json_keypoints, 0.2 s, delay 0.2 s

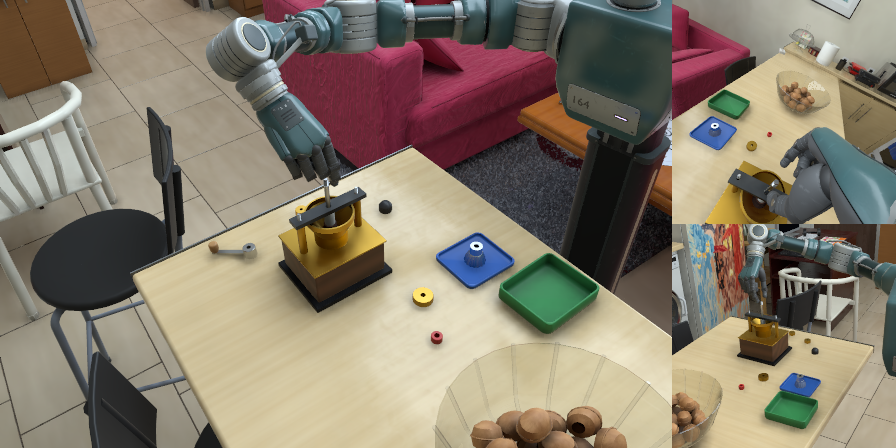R 569 -182 227, -25 4 -97, 14 99 0, 21, tips 15 22 124, 15 72 126, 7 43 74, -10 40 66, -21 39 60. Camera 1013 424 796, -45 -59 -67, -76 65 -7
{"arm": {"points": [598.9, -186.3, 343.7, 566.6, -202.1, 227.4, 572.2, -161.8, 227.5], "thumb": [15.4, 22.0, 124.3], "index": [15.4, 71.9, 125.7], "middle": [6.5, 43.3, 73.8], "ring": [-9.8, 40.4, 65.9], "little": [-21.3, 39.1, 59.8]}}

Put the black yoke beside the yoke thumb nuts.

{"arm": {"points": [598.6, -186.2, 297.1, 566.3, -202.3, 180.9, 571.9, -161.6, 180.9], "thumb": [15.6, 21.4, 124.6], "index": [15.3, 72.0, 125.7], "middle": [6.5, 43.4, 74.0], "little": [-21.0, 39.1, 59.9]}}
